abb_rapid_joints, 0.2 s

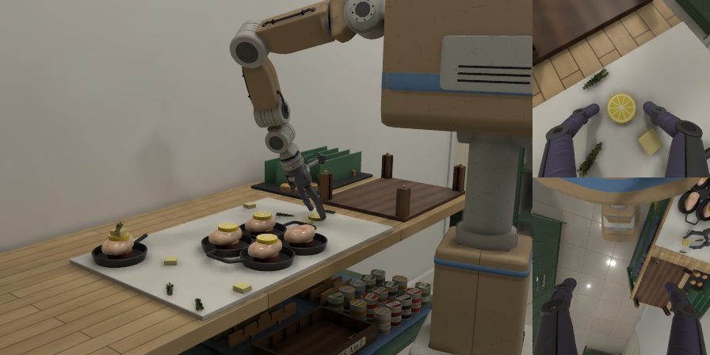R joints 158 -16 -116 79 -47 72 108, 283 29 536, 0 0 -100, 0 100 0, 126, tips 0 -74 146, 0 74 147. L joints -11 82 -51 94 -9 7 134, 218 471 37, 32 -32 -89, -71 -71 0, 64, tips 0 40 146, 0 -40 147. Torso joints 704. Base. Camera -1359 -126 544, 88 42 -24, 43 -90 0
T_ROB_R: MoveAbsJ [158.4,-15.6,-116.0,78.9,-47.3,72.3,108.4], vmax, fine, tool0;
T_ROB_R: g_MoveTo 126.1;
T_ROB_R: Set_thumb [0.0,-74.4,146.1];
T_ROB_R: Set_index [0.0,73.6,146.7];
T_ROB_L: MoveAbsJ [-11.1,81.7,-51.2,94.0,-8.8,7.3,134.5], vmax, fine, tool0;
T_ROB_L: g_MoveTo 63.6;
T_ROB_L: Set_thumb [0.0,40.2,145.8];
T_ROB_L: Set_index [0.0,-40.0,146.6];
Set_torso [704.1];
Set_base [0.0,0.0,0.0];

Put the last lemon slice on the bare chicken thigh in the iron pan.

T_ROB_L: MoveAbsJ [-10.9,80.7,-51.2,93.1,-9.1,7.4,133.8], vmax, fine, tool0;
T_ROB_L: g_MoveTo 56.5;
T_ROB_L: Set_thumb [0.0,34.2,145.8];
T_ROB_L: Set_index [0.0,-34.0,146.7];
